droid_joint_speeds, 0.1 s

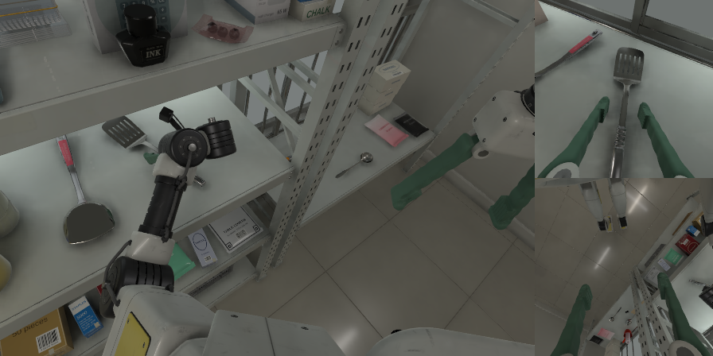R joints 170 -5 -88 91 -84 54 -169, 348 66 390, 0 0 -100, 0 100 0, 124. L joints 55 32 -6 93 -53 -103 -69, 642 588 32, 31 68 -67, 91 -42 -1, 56. Torso joints 479. Camera 92 329 699, 62 -5 -78, 12 -98 15

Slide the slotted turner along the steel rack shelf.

[0.00, 0.00, 0.00, 0.00, 0.00, 0.00, 0.00, 0.00, -0.06, 0.13, -0.11, 0.02, 0.01, 0.19, 0.15, 0.55, 0.000]
